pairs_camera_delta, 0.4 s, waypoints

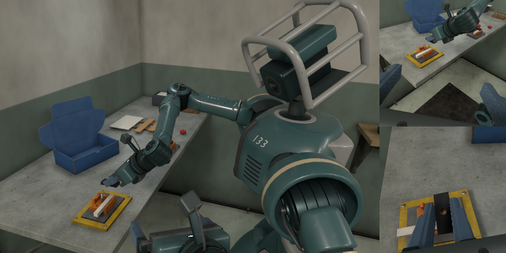R -248 168 817, -77 46 44, 28 -37 88, 21. L -39 176 471, -40 -4 91, 91 2 40, 110. Base. Camera 585, 4 -92 -39

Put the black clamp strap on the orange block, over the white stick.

R: position x=-23 y=+15 z=-16 rotation rx=+0.0 ry=-0.5 rz=-0.1 grip=-8 | L: position x=+0 y=+0 z=+0 | base forward=+0 left=+0 turn_left=+0.0
